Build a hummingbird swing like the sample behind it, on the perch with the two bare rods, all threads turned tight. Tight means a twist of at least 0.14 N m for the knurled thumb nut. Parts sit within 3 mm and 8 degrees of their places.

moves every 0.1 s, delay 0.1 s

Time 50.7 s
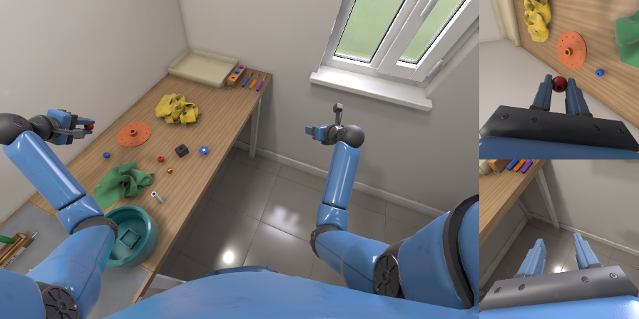C555 R580655397487565575599501517050e565647282 L376626376510567573462570440027e412633284

L511492506502490483500
L503498501497475470500
L499500499494469464500
L499500499494469463500
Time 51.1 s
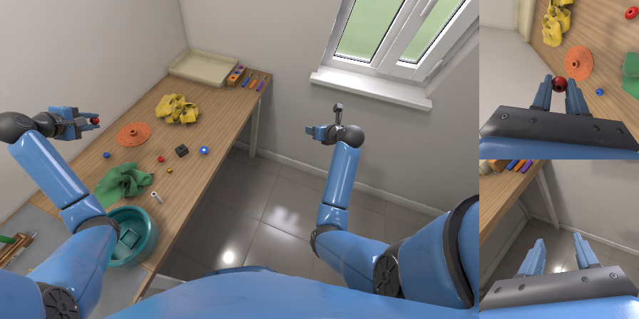C555 R580655397487565575599501517050e565647282 L379624377513564575509575434027e412634284

L500499500494469464500
L500500500494469464500
L500500500494469463500
L500500499494468463500
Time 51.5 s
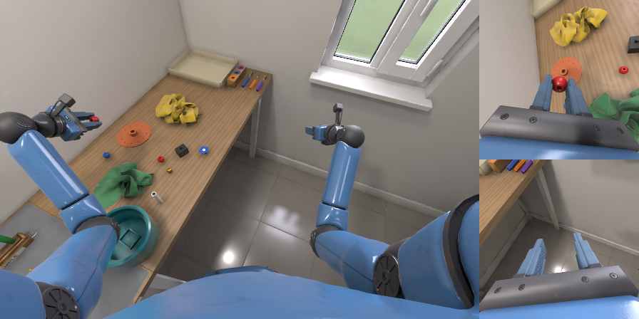C555 R580655397487565575599501517050e565647282 L379624377513564576573545449027e412634284

L500499499493468463500
L500499500494471466500
L500499500497482479500
hold
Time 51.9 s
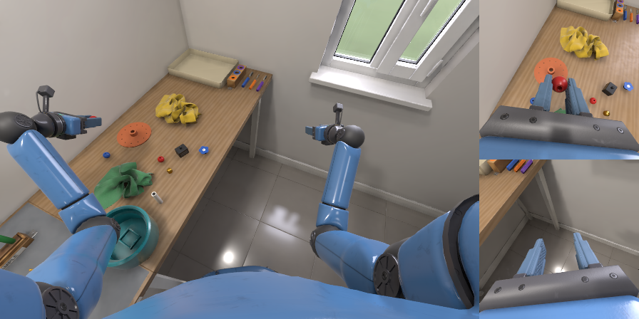C555 R580655397487565575599501517050e565647282 L379624377513564576598501482027e412634284

L500500500500499499500
hold
hold
B499501505
B496502513
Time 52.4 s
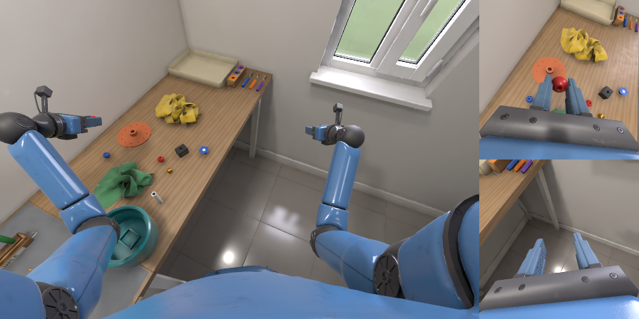C555 R580655397487565575599501517050e565647282 L379624377513564576599500483027e412634283

B494504523
B491505532
B489506540
B487507547
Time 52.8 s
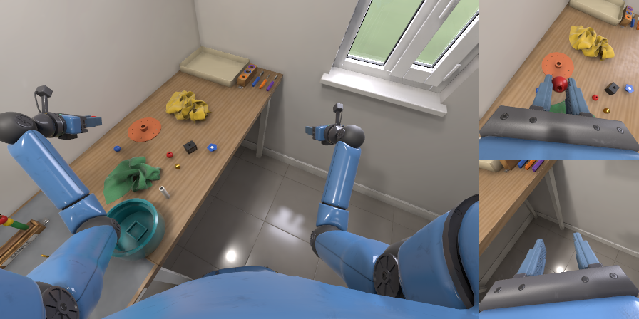C555 R580655397487565575599501517050e564647282 L378624377512564576599500483027e411634281

B485509555
B483509562
B481510567
B480510571
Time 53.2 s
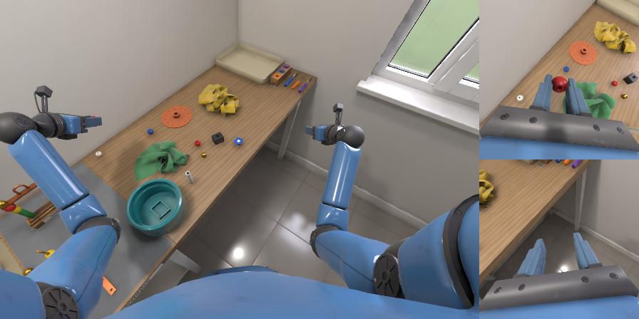C555 R580655397487565575599501517050e563647282 L379624377513564576599500483027e410634279

L500499498 B479511575
B479511578
B478512579
B478511579
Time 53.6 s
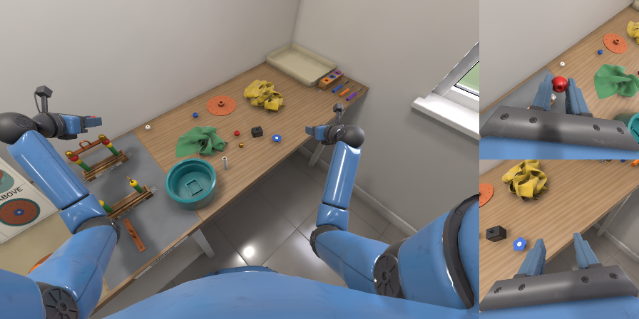C555 R580655397487565575599501517050e563647283 L379624377513564576599500483027e410634279

B478511579
B479511578
B479511574
B481510570
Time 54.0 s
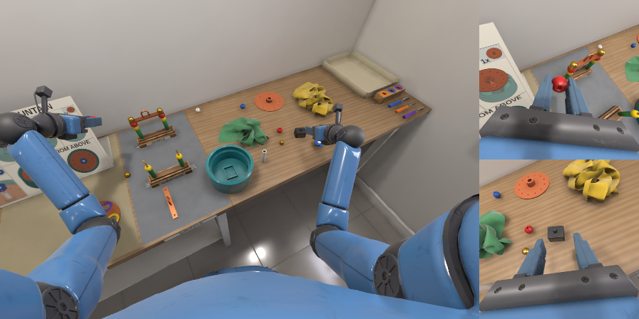C555 R580655397487565575599501517050e563647282 L379624377513564576599500483027e410634280

B482510565
B484509560
B486508552
B488507545
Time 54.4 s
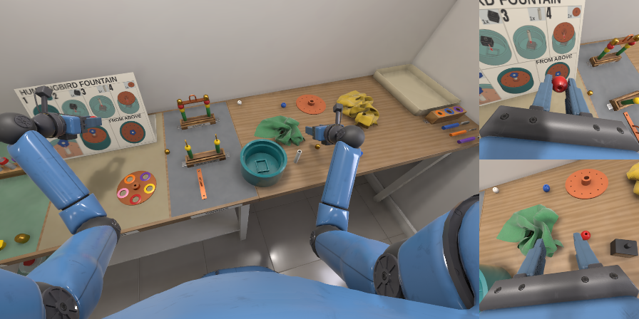C555 R580655397487565575599501517050e564647283 L379624377513564576599500483027e411634281

B490506537
B492504529
B495503519
B497502510
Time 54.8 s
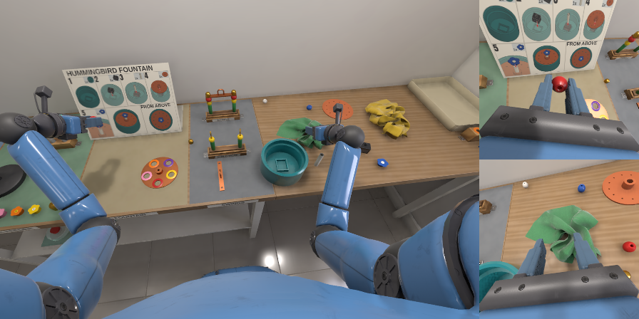C555 R580655397487564575599500517050e565647282 L379624377513564576599500483027e412634283

hold
hold
hold
hold
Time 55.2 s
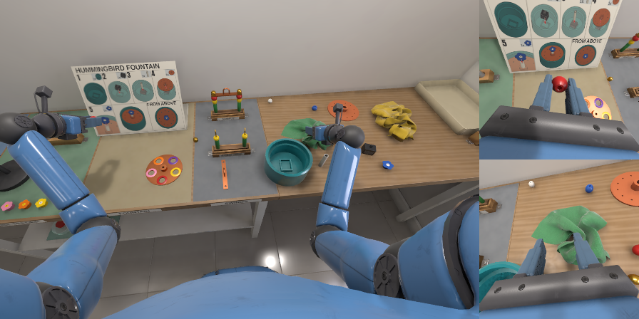C555 R580655397487565575599501517050e565647282 L379624377513564576599500483027e412634283

hold
R510501499500503500500
R523503499500505500500
R537505499500508500500
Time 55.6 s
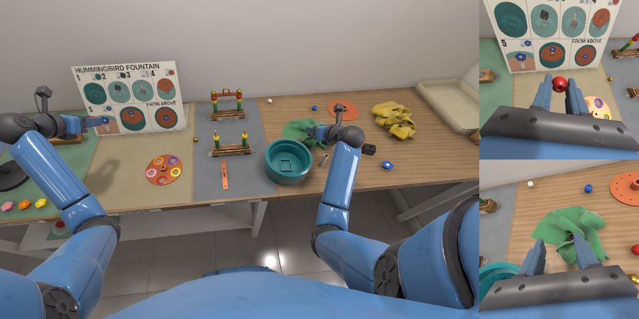C555 R583656397489565576599501514050e566647282 L379624377513564576599500483027e413634284

R547506499500510500500
R553507498500511500500
R554507498500512499500
R552507498500512499500
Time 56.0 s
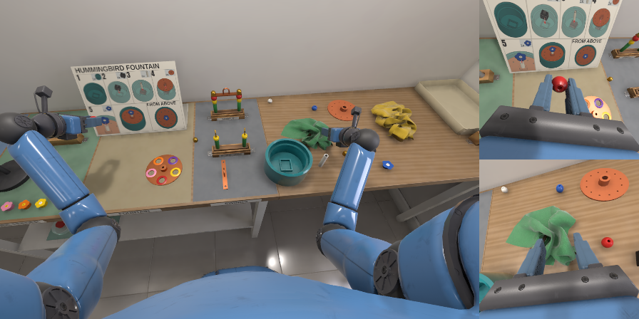C555 R604659396500565576600501499050e571646283 L379624377513564576599500483027e412634283

R548506498500510499500
R538505498500508500500
R527503498500507500500
R514501499
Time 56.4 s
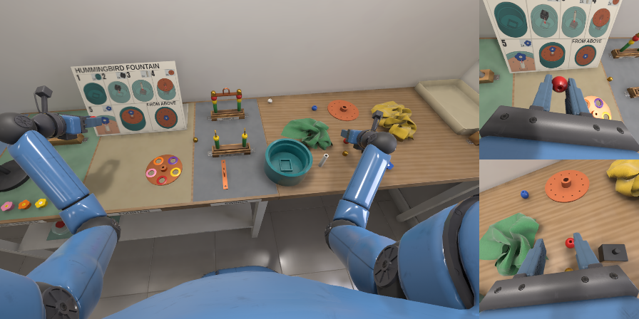C555 R623661395511565576599501485050e576644285 L379624377513564576599500483027e412634283

hold
hold
hold
R500500500
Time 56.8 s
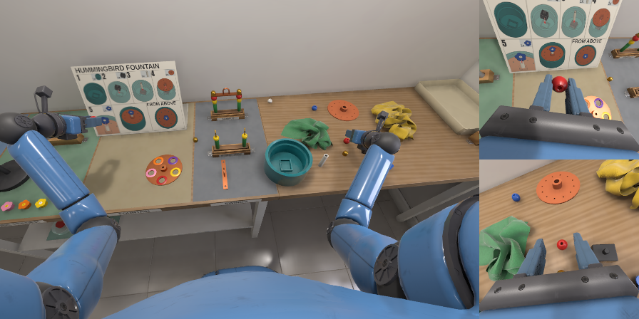C555 R625661395513565575599500483050e576644286 L379624377513564576599500483027e412634283

hold
R500500500
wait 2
R500508504
R502517509
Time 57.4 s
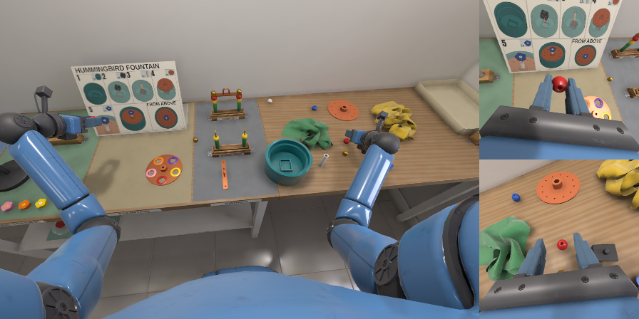C555 R625663396513565575599500483050e577644286 L379624377513564576599500483027e412634284

R503522512
R503523512
R502520509
R501516506
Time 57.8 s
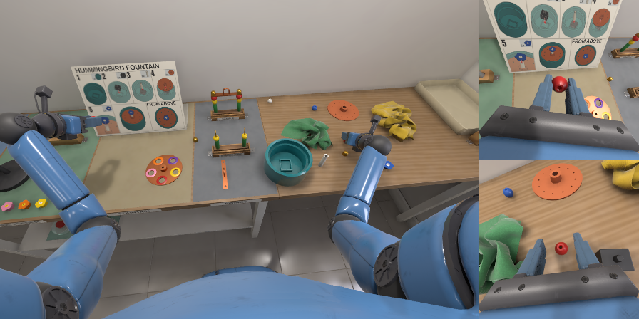C555 R626673401513565575599500483050e577642289 L379624377513564576599500483027e412634283

R500513504501501500500
R500512503
R500508501
hold
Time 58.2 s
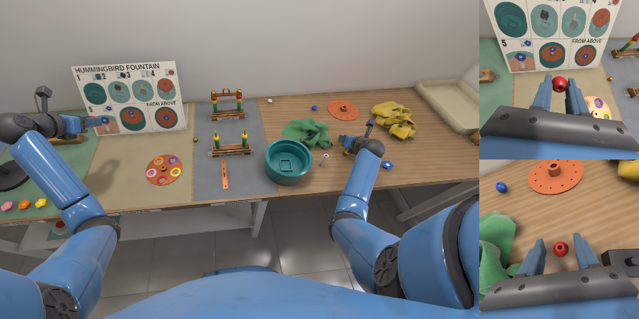C555 R626678403514564576598500482050e578642289 L379624377513564576599500483027e412634283

hold
R501499500500500500460
R500499500500500500460
R500500500500500500460
R500500499
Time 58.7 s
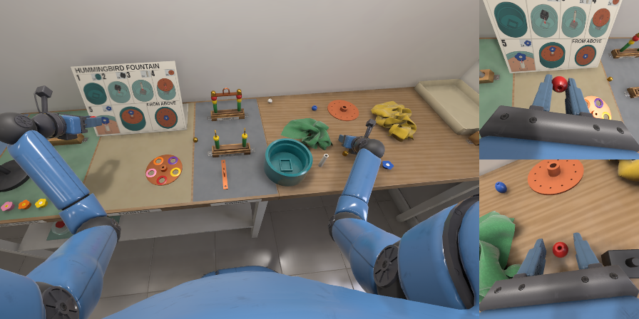C555 R626678403514564576598500482042e578642290 L379624377513564576599500483027e412634283

R500500499500500500460
R500500500500500500472
hold
hold
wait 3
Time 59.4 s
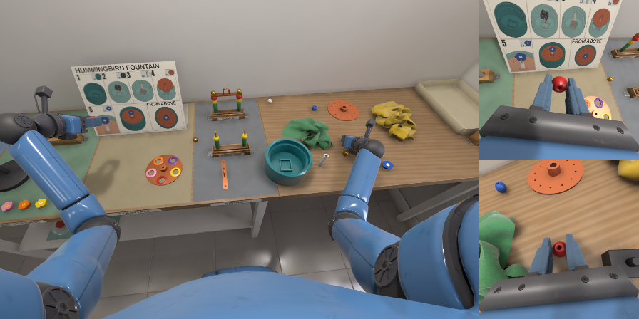C555 R627678403514564576598500482026e578642290 L379624377513564576599500483027e412634283

R500490500
R500480500
R500471500
R500466500
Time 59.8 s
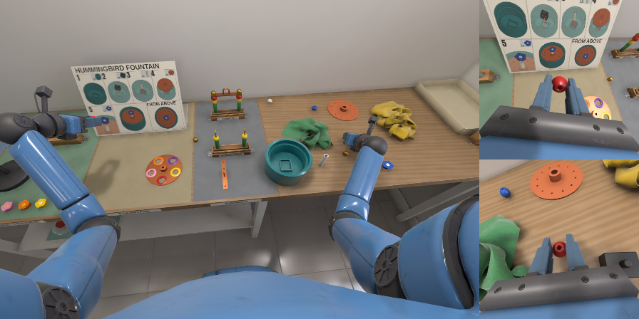C555 R626670403514564576598500482026e578642290 L379624377513564576599500483027e412634283

R501469500
R501478499
R500488500
hold
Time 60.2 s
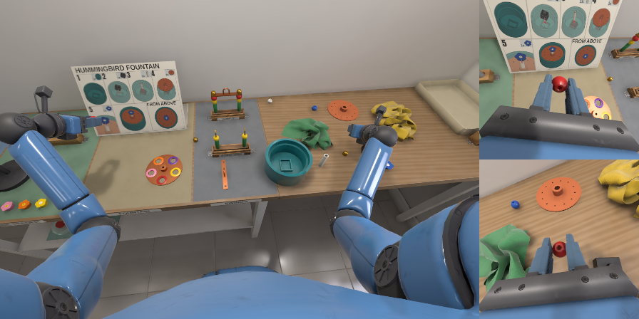C555 R627660402514564576598500482026e579641291 L379624377513564576599500483027e412634283

hold
hold
R500498499 L500498500
R500494499e500494500 L500494500e500494500
R500488500e500487500 L500488499e500487500
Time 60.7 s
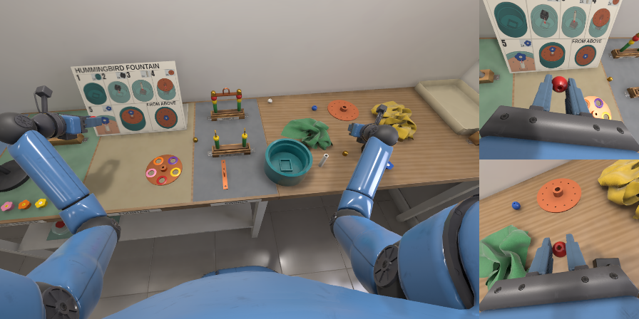C555 R627660402514564576598500482026e579640291 L379624377513564576599500483027e412633284

R500482500e500481500 L500482499e500482500
R500477499e500479501 L500477499e499479501
R500474499e501478501 L500474500e499477502
R501475500e501478501 L500475500e499478501
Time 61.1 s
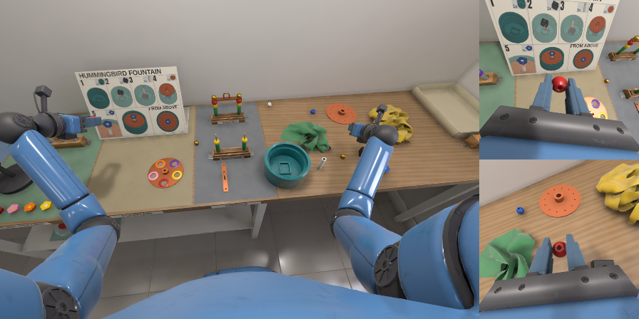C555 R627659402514564576598500482026e579639291 L379623377513564576599500483027e412632284

R501478500e500479501 L500478500e500479500
R500480500e500480500 L500480500e500480500
R500480500e500480500 L500480500e500480500
R500479500e500480500 L500479499e500480500
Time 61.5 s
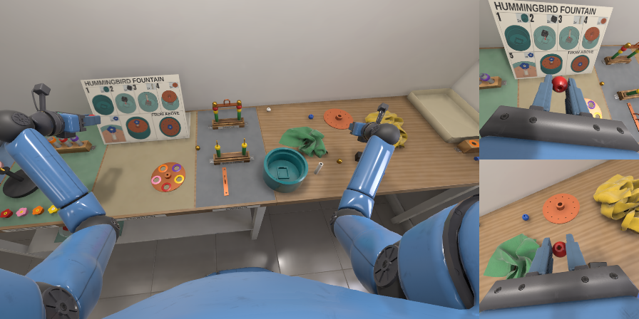C555 R627659402514564576598500482026e579639292 L379622378513564576599500483027e412632284

R500479499e500480500 L500479499e500480500
R500480499e500480500 L500480499e500480500
R500481500e500480500 L500481500e501480499
R500480500e500479500 L500480500e500480500
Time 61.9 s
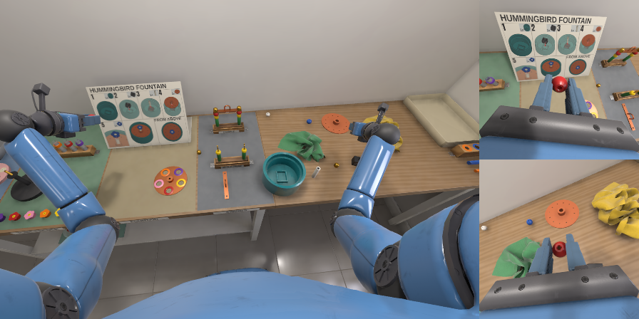C555 R627659402514564576598500482026e579639292 L379622377513564576599500483027e412632284

R500480500e500480500 L500480500e500480500
R500480500e500480500 L500480500e500480500
R500482500e500480500 L500482500e501481499
R500486500e499480499 L501486499e502482497
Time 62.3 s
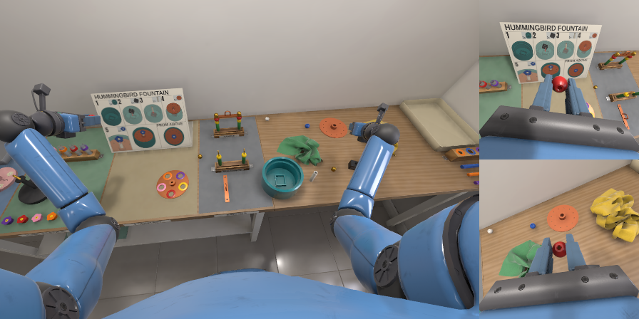C555 R627659403514564576598500482026e579639292 L378622377513564576599500483027e412632284

R500492499e499488499 L501492499e502489498
L500497500
hold
hold
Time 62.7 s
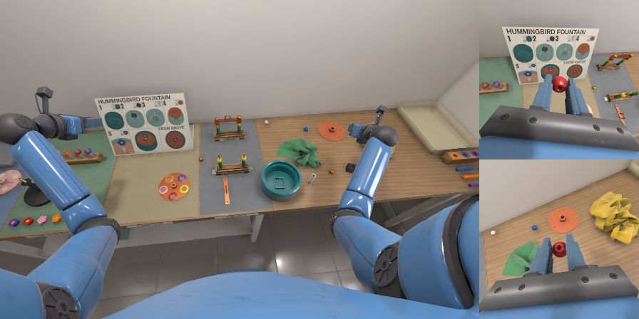C555 R627661402514564576598500482026e579641291 L379624378513564576599500483027e412634284

hold
hold
R489500498500497500500 L509504499498501501500
R477502495500495500500 L520510500495502502500
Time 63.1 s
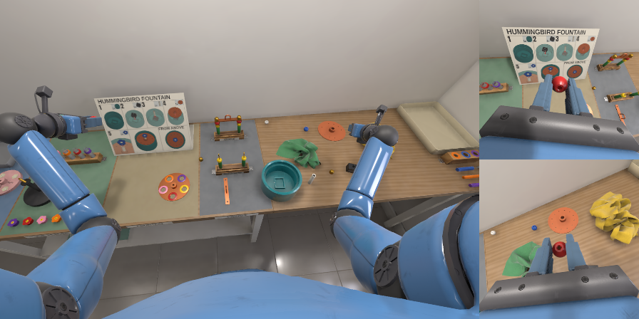C555 R626660402513564576598500483026e578641291 L379624377513565575599501483027e413634283

R465504492500492500500 L531517501492504503500
R456505491500490500500 L539521501490505504500
R451506490500489500500 L544524501490505504500
R449507490500489500500 L545524501490505504500
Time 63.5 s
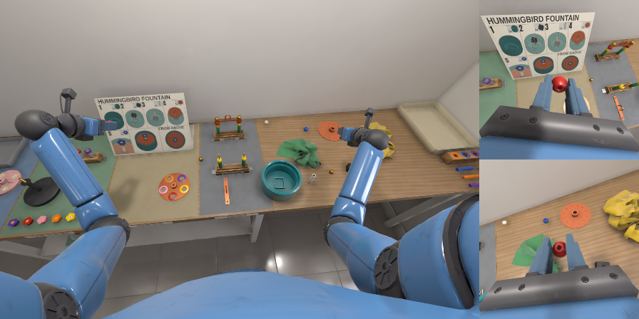C555 R609662399504564577600500495026e571646284 L394632378513574566597503477027e422637285

R449507489500489500500 L545524500489505504500
R449506488500489500500 L545524500489505504500
R448506488500488500500 L545524501489506504500
R449506489500488501500 L544524501489506504500
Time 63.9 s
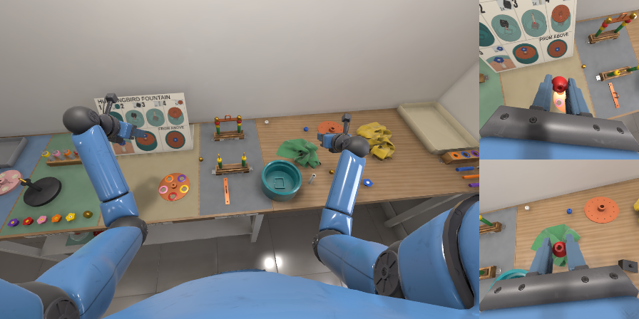C555 R587665394491564576599499512026e564649276 L414644378513585552595505469027e432639286

R449506489500489501500 L544524501489505504500
R449506489500489500500 L545524500489505504500
R449506489500488500500 L545523501490505504500
R449506488500488500500 L544523501490505504500
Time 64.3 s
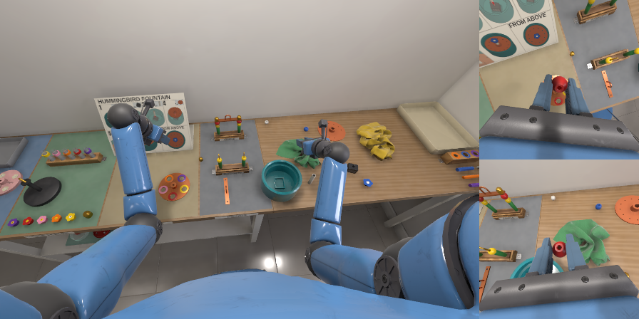C555 R564668389478564573596499529026e559651270 L434655379511593536592505460027e441639289

R450506488500489500500 L544523500489505504500
R449506488500489501500 L544523500489506504500
R449505489500489501500 L544522501490505504500
R450506488499489500500 L544522501490505504500
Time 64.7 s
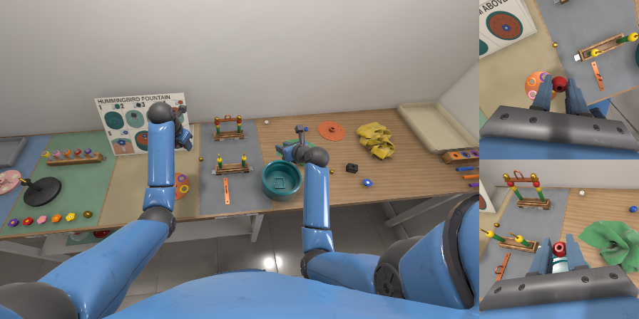C555 R541671384466564569589500545026e556652266 L453665379506598519588504452027e450636294

R451506488499489500500 L543522500490505504500
R454505489500489501500 L539520500490505503500
R464504491500491501500 L531515500492504503500
R475503494500494500500 L522510500495503502500
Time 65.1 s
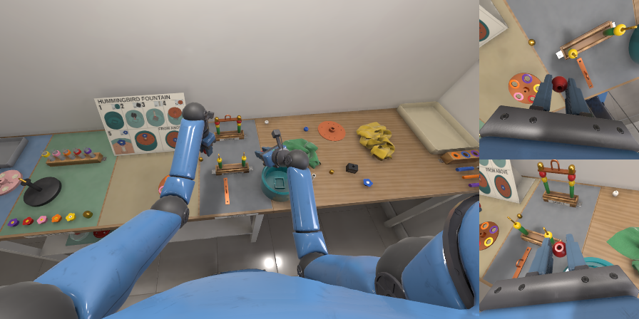C555 R520674379455565562581500559026e554652265 L471675379501600503584501445027e459630300

R487501497 L511505500
hold
hold
hold
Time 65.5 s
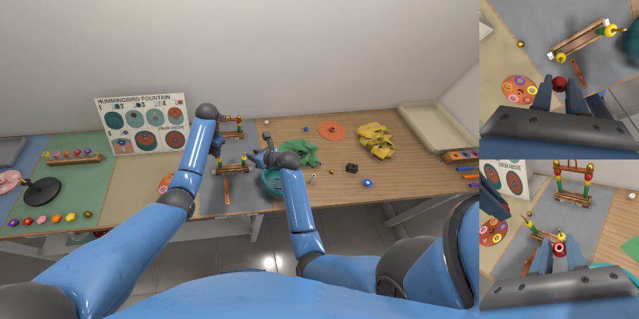C555 R515674378453565560579500562026e553652265 L475677379500600500583500444027e460629301

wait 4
L500499500
hold
hold
L500500500
R497500503 L502502503
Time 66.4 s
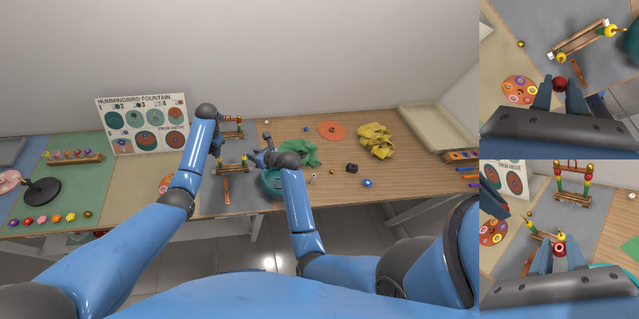C555 R516674378453565560579500561026e554652265 L475677380500600501583500444027e460629301

R492502509 L505504507
R488503516 L506505509
R486504519 L505506509
R485504519 L504506507
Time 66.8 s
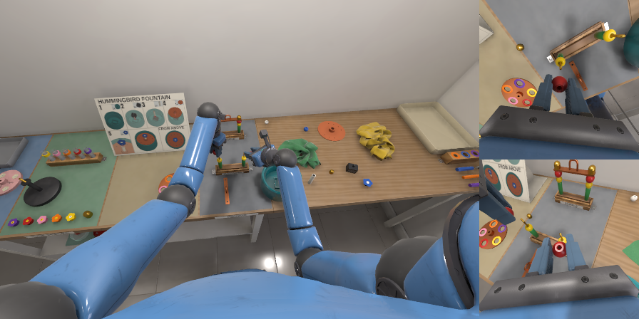C555 R512675383453565560579500561026e552651271 L477679383500600500583500444027e461625305

R487505517 L503507504
R491505512 L502506503
R495506505 L501505501
R498507501 L501505499
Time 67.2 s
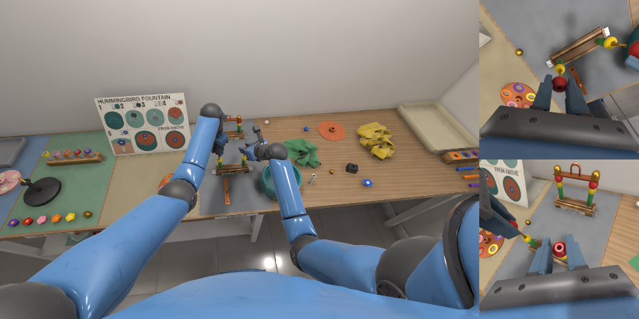C555 R507678389453565560579500561026e550649276 L479682384500600500583500444027e462624306

R500507500 L500505499
R501507500 L500505499
R501506500 L500505500
R500505499 L500505500
